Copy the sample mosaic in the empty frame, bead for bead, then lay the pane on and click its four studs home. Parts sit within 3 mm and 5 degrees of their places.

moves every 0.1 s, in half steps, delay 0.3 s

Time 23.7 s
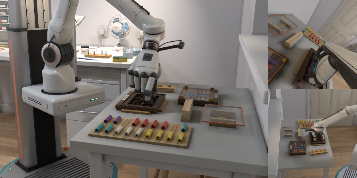C516 R517596532499600498474498403020t524538655i524595657m509564589r486560580l469559573e440480603

Rt500503499i500496499
Rt500501500i500499500
Rt500499500i500501500
R498492500t500498500i500502500
R499476496t500497500i500503500
R502460488t500496500i500504500m500499506r500498503l501498503
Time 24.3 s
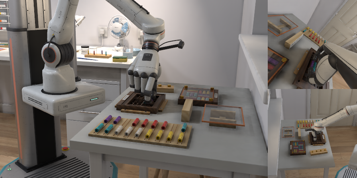C516 R517596532500600498474498403020t524538655i524596657m509564588r486560580l469559573e440480603

R512456460t499497500m500498510r500498509l500499505
R522460428m500499512r500498508l500499504
R528476411i500500499m500500509l501498507
R531488407502500500500m500500506r500500503l501498506
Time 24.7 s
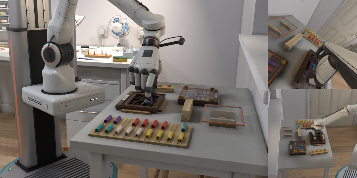C516 R518591531500600498474498403025t524535655i524599657m509563590r486559580l469558573e438479603

R531496405m499500504r500500503l501499506
R531498405r500500503
R531498405m500500501r500500503
R531498405r500500503
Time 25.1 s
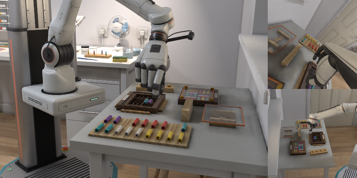C516 R524586513499600500474500403027t523533655i524600656m509562603r486557589l470556581e446483596

R531502407
R531506409
R529520409497500496500
R527534417
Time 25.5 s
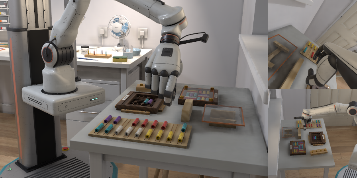C516 R531585492499600501474500403026t523533655i524600656m509562605r486557593l470556584e456492584

R515544449
R507542479498500498500
R501524496
hold
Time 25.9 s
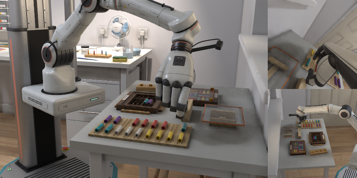C516 R538590472499600501474501403026t523533655i524600656m509562605r486557594l470556584e465506571

hold
hold
R497500496t501504500i500498500
R497498494500502500500t501507500i500495500
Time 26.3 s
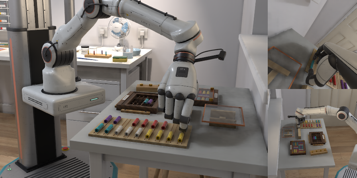C516 R539596470500600501474501403026t523533655i524600656m509562605r486557594l470556584e467509569

hold
Ri500496500
R498500500t499498500i500499500
Rt500500499i501497499m500500499r500500498l500500499
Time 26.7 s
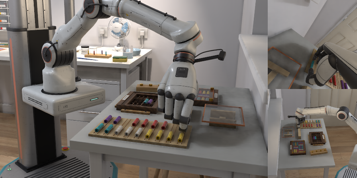C516 R539596469500600501473500404022t524537655i524598656m509562605r486557594l470556584e467510568

Rt500503498i501495498m500499495r500500496l500500496
R496494503500500498500r500500496l501500496
R495474507499500496500i500496499m500500495r500500496l501501496
R494454515497500494500m500500495r500500496l501501496
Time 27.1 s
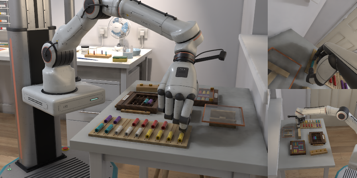C516 R539596469500600501473500404020t524537655i524595656m509562605r486557594l470556584e467510568

R484448545497500490500t500505499r500500496
R475458578496500488500i501495499m500500496r499501496l500501497
R467472598496500486500i501494498m500500496r499501496l500501497
R466488604496500486500t501506498m500500496r500501496l500501497
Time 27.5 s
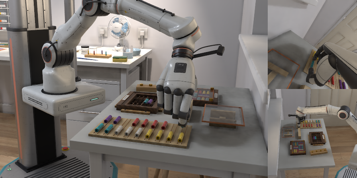C516 R539591470502600500473500404020t524537654i524595656m509561598r486557588l470557579e464506570

R465496608498500486500m500501496r500501496l500501497
R467498608498500486500t501507498i501494498
R465500608498500486500m500502498r499502498l500501498
R465500606498500486500
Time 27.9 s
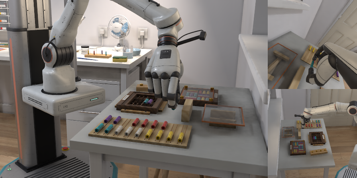C516 R533585490513599496473499404020t524537655i524595656m509561593r486558583l470558575e451489586

R467504606498498486500
R468510602498498486500m500501499r500502499
R474522576501500490500
R486532542501500494500
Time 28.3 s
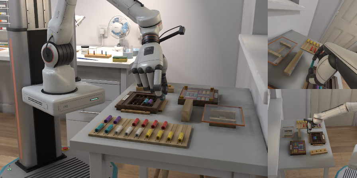C516 R526585513525597492474499404020t524537655i524595657m509563590r486560580l469559572e436479601

R494526517
hold
hold
hold
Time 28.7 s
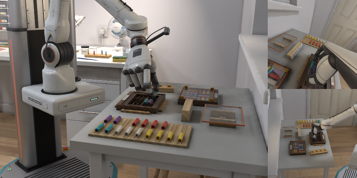C516 R521589530533594490474499403021t524537655i524595657m509564589r486561579l469559572e426476609

hold
R498514502494500503500
R496526503486500504500
R498522502
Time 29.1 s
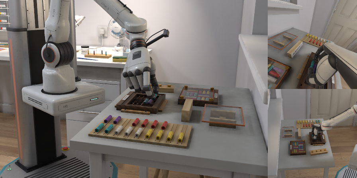C516 R521591530533594491474500403021t524537655i524595657m509564589r486561579l469559572e426476609

R501508504
R499502504498500500500
R499502504500500500500
R498502500506500497500
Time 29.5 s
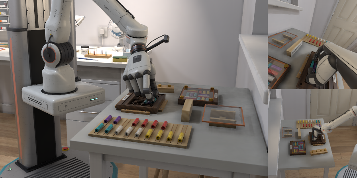C516 R521595530531594486474494404021t524537655i524595657m509564589r486561579l469559572e429477608

R498504498510500497500
R498502498
R498500498502500500500
hold
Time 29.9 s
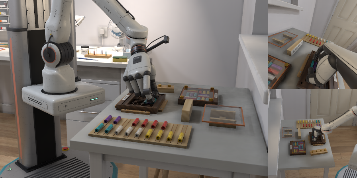C516 R521595531532594487474495404020t524538655i524596657m509564589r486561579l469559572e429477608

hold
R498500502t500504498i501495498
Rt500501499i500498499
R498498502t500499500i500501500
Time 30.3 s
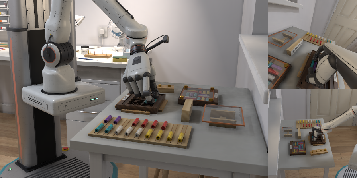C516 R521596531532594490474498403020t525538655i524595657m509564589r486561579l469559572e429477607

R498492500t500498500
R497474494502500502500t500497500i500502500
R494456483503500504500t499496500i499504500m500499503r500499502l500499502
R477454451503500508500m500498509r500498506l500498505
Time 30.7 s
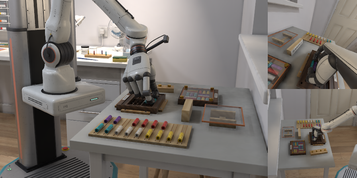C516 R521596531532594489474498403021t525538655i524596657m509564589r486561579l469559572e429477607

R464462420504500512500m500497511r500495507
R458478403504500514500m500499510r500498508l501498507
R456490401504502512500m500500507l501500505
R455496399504502512500m500501505r500500506l500501504
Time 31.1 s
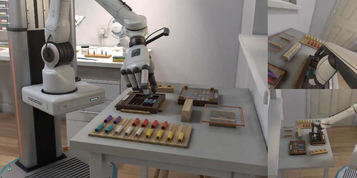C516 R517588523528596491474499403026t524534655i523600657m509562595r486559583l469558575e426476608

R455498399502502514500r500500503l500500502
R456498401502502514500r500500503l500500502
R455498399502502512500r500500502
R455500399502502512500l501499501
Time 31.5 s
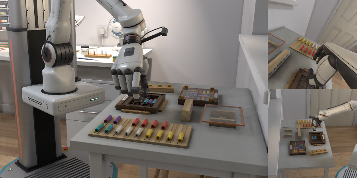C516 R508586502519598496474501403026t524533655i523600657m509562605r486557591l469557581e430478601

R456504401502502514500l501499501
R458518403500502514500
R462532415500500512500l501499501
R474544445499500508500
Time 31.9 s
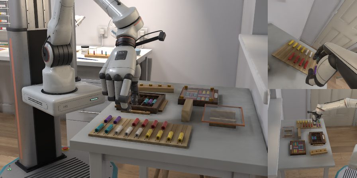C516 R498586480509600499473502404026t524533655i523600657m509562605r486557594l469556583e435482589

R488544475499502506500
R497528494
R500508500496500501500
hold
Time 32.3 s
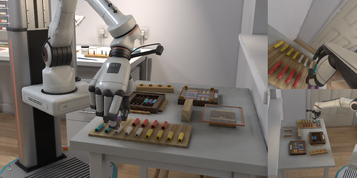C516 R491594464501600502473502404026t524533655i523600657m509562605r486557594l470555584e440488576

hold
Rt500504500i500497500
Rt501506500i501495500
Ri501495500
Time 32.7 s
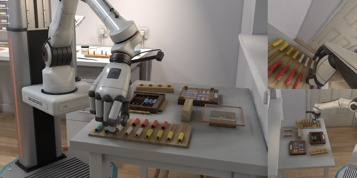C516 R491596464500600500473500404026t524533655i523600657m509562605r486557594l470555584e441490574

Rt500504500i501495500
Rt499498499i500499499
Rt499501499i500497499m500500499r500500498l500500499
Rt500503498i500495498m500499495r500500496l500500496
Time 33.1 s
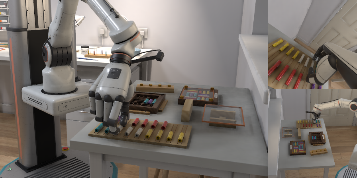C516 R491596463500600500473500404020t524538655i524596657m509562605r486557594l470555584e441490575

Rt501505498r500500496l501501496
R498496502t501507498i501494498m500500495r500500496l501501496
R499480504500494500500m500500495r500500496l501501496
R501464508500488500500r500500496
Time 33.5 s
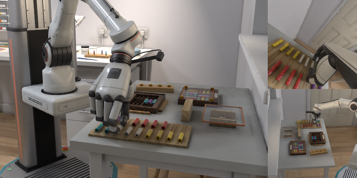C516 R491596463500600500473500404020t524537654i524595656m509562602r486557591l470555582e441490575

R508454527500478500500m500500496r500501496l500501497
R517460548500468500500t500505498m500500496r500501496l500501497
R523470559500462500500t500506498m500500496r499501496l500501497
R523482565502462500500m500500496r499501496l500501497
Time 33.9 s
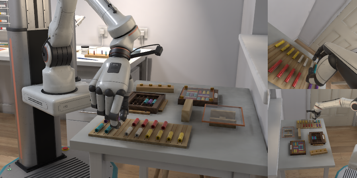C516 R491591465500600500479500402020t524537655i524595656m509562596r486557586l470557577e440488577

R524490569502462498500m500501497
R524494571502462498500m500502498r500502498l500501498
R524498569502462500500
R526498569502460500500
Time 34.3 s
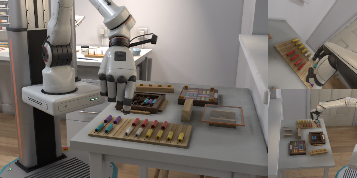C516 R496586478499600500508500400020t524537655i524595656m509562591r486558581l469558574e434482587

R526500571502460498500m500501499r499502499
R524500571502462498500
R524500571504462497500
R526498571504462497500
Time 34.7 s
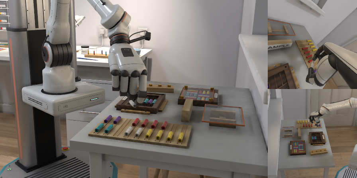C516 R502585493499600499537500407021t524537655i524595656m509564590r486560580l469559572e428478596

R526498571504462497500
R526500571502462500500
R526500571502460500500
R526500571504460497500
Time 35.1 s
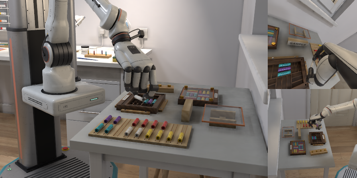C516 R507585509499600499562500421021t524537655i524595656m509564589r485561580l469559572e424477603

R526498569504462497500
R526500569504462497500
R526506569504462497500
R523516565504462499500
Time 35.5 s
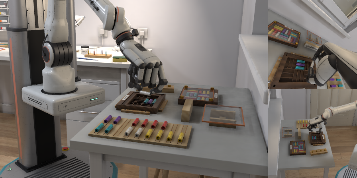C516 R513585524499600498582500443021t524537655i524595656m509564589r485561580l469559572e421476608

R514526544504470499500
R507530523504482497500
R503520508504492497500
R500506502
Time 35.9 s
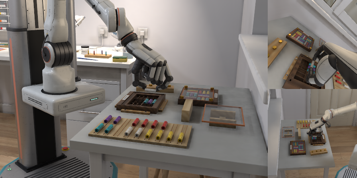C516 R518588538499600498595500468021t524537655i524595656m509564589r485561580l469559572e420476609

Ri501495498
R498498500502500500500t500504499i500496499m500499501l500500501
Rt500503499i500497499m500499503r500499502l501499502
Rm500499504r500499503l501499503
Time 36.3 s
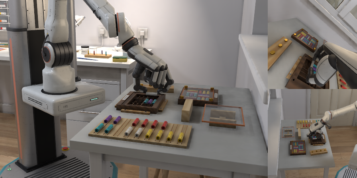C516 R519591540500600499596500474021t524537655i524595656m509564589r485561580l469559572e422476607

R498502500m500499504r500499503l501499503
R498510500
R498520498500498500500
R502516498
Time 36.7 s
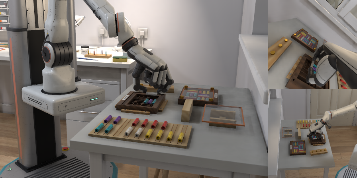C516 R519591540500600500596500474020t524537655i524595657m509563592r485560582l469558574e422476607

R504508497
R502504500
R498506500
hold
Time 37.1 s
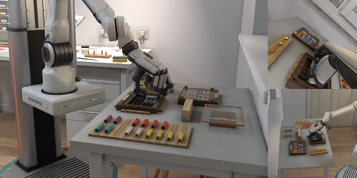C516 R519595540499600500597501475020t524537655i524595657m509562594r485560583l469558576e423476605

Rm500500501r500499501l501500501
Rt500504499
Ri500496499m500500499r500500499l501500500
Ri500497499l500500499
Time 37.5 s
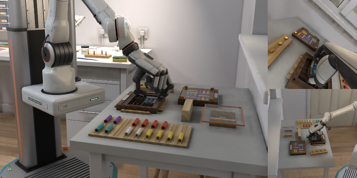C516 R519595540500600500597500475020t524537655i524595656m509562594r486559584l469558576e424476605

R500500500t500501500i500499500m500500499r500500499
Rt500499500i500501500m500500501r500500501l500500501
Rt500498500i500502500r500500501l500500501
R498496500t500498500i500503500
R498482500500506500500t500497500i500504501
R497468494500514500500i499503500m500500502r500499502l501499502
R493462479500524500500t499498500m500499506r500500503l501500502
